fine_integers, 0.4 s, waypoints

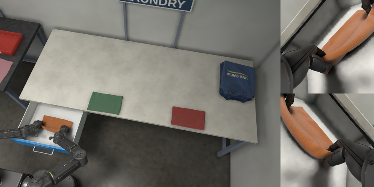R 530 -102 649, 7 2 -100, 98 18 7, 4, tips 13 30 105, 17 46 106, 3 46 105, -11 40 102, -23 41 92. L 530 104 649, 7 -1 -100, -98 16 -7, 1, tips 13 -34 104, 17 -48 106, 3 -47 105, -11 -42 103, -23 -42 92. Base. Camera 104 -808 2467, 45 7 -89, 19 -98 2
53040,-10214,64887,19819,23802,893,378,1266,2956,10508,1714,4627,10606,318,4562,10470,-1081,4025,10216,-2288,4115,9153,53007,10393,64906,-19995,23623,-801,130,1313,-3389,10352,1722,-4820,10580,296,-4738,10536,-1087,-4191,10257,-2300,-4213,9194,0,0,0

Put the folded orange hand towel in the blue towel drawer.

52878,-10269,65042,19887,23888,619,0,1253,3132,10366,1735,4835,10514,350,4932,10488,-1091,4858,10230,-2347,5104,9201,52791,10437,64975,-20066,23706,-678,632,1253,-2961,10414,1782,-5005,10537,332,-5063,10547,-1046,-5062,10237,-2303,-5035,9140,-2,9,0
